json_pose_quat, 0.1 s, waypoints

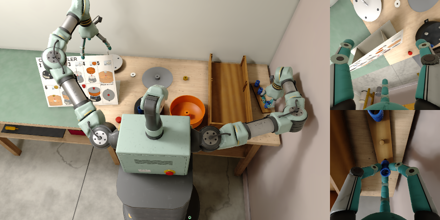R 422 -602 68, 0 0 -100, -48 -88 0, 19, tips 0 -17 146, 16 9 147, -14 8 146. L 544 358 340, 0 0 -100, 0 -100 0, 142, tips 0 82 147, 71 -41 147, -71 -41 147. Base. Camera -434 -81 1238, 56 4 -83, 5 -100 -2
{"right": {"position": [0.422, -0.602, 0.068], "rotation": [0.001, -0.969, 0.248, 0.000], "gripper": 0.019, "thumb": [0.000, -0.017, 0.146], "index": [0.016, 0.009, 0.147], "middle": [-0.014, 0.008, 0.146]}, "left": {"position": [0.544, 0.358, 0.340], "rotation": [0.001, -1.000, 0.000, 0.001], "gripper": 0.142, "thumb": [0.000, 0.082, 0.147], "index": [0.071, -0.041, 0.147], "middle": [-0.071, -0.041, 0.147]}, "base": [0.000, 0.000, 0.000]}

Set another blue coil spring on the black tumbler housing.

{"right": {"position": [0.421, -0.582, 0.138], "rotation": [0.000, -0.972, 0.236, -0.001], "gripper": 0.005, "thumb": [0.000, -0.006, 0.141], "index": [0.001, 0.000, 0.139], "middle": [0.000, 0.000, 0.139]}, "left": {"position": [0.544, 0.359, 0.340], "rotation": [0.000, -1.000, 0.000, 0.000]}}
